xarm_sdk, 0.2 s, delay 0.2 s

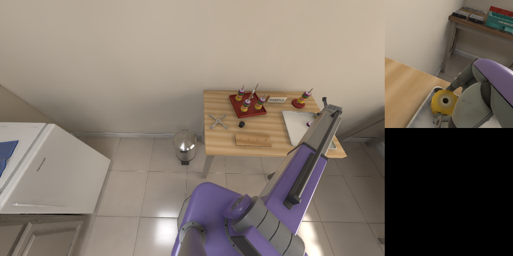R 881 -419 27, 41 15 -90, 35 -94 0, 20, tips 15 19 122, 15 73 123, 6 34 82, -8 30 74, -17 31 65. Base. Camera 21 194 811, 49 19 -85, 36 -93 0
arm.set_servo_cartesian([881.2, -418.7, 26.9, 179.7, -25.8, 20.6])
arm.set_gripper_position(180)
arm.move_thumb(15.2, 18.9, 122.0)
arm.move_index(15.2, 73.2, 123.1)
arm.move_middle(6.4, 34.1, 81.8)
arm.move_ring(-8.3, 29.9, 73.6)
arm.move_little(-17.1, 30.6, 65.2)
base.move(0.0, 0.0, 0.0)

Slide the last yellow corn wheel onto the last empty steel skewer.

arm.set_servo_cartesian([880.9, -418.4, 37.2, 179.7, -25.8, 20.6])
arm.set_gripper_position(41)
arm.move_thumb(15.1, 27.3, 121.1)
arm.move_index(16.1, 64.2, 122.2)
arm.move_middle(6.5, 33.0, 76.5)
arm.move_ring(-8.2, 28.9, 68.5)
arm.move_little(-16.1, 30.7, 62.7)
